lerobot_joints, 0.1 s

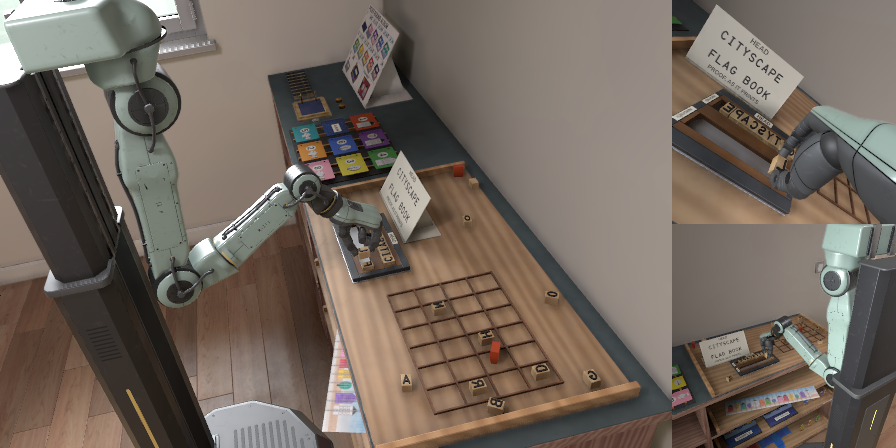R joints -15 -13 131 -9 -81 13, 459 90 907, 0 0 -100, 100 1 0, 12, tips 19 33 148, 21 75 150, 9 54 76, -14 52 67. Torso joints 704. Base. Camera 280 -1024 1802, 9 81 -58, 98 -19 -12
{"j1.pos": -14.9, "j2.pos": -13.1, "j3.pos": 130.5, "j4.pos": -8.5, "j5.pos": -81.4, "j6.pos": 13.0, "grip.pos": 11, "thumb_x.pos": 19.3, "thumb_y.pos": 32.8, "thumb_z.pos": 148.3, "index_x.pos": 21.3, "index_y.pos": 74.7, "index_z.pos": 149.9, "middle_x.pos": 8.5, "middle_y.pos": 53.6, "middle_z.pos": 76.2, "ring_x.pos": -13.6, "ring_y.pos": 52.1, "ring_z.pos": 67.4, "t1.pos": 703.9, "forward.pos": 0.0, "left.pos": 0.0, "turn_left.pos": 0.0}

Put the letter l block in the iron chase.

{"j1.pos": -15.3, "j2.pos": -13.2, "j3.pos": 129.7, "j4.pos": -9.4, "j5.pos": -80.6, "j6.pos": 14.4, "grip.pos": 0, "thumb_x.pos": 20.3, "thumb_y.pos": 42.9, "thumb_z.pos": 146.1, "index_x.pos": 22.6, "index_y.pos": 64.5, "index_z.pos": 147.0, "middle_x.pos": 8.5, "middle_y.pos": 53.6, "middle_z.pos": 76.1, "ring_x.pos": -13.6, "ring_y.pos": 52.2, "ring_z.pos": 67.4, "t1.pos": 703.9, "forward.pos": 0.0, "left.pos": 0.0, "turn_left.pos": 0.0}
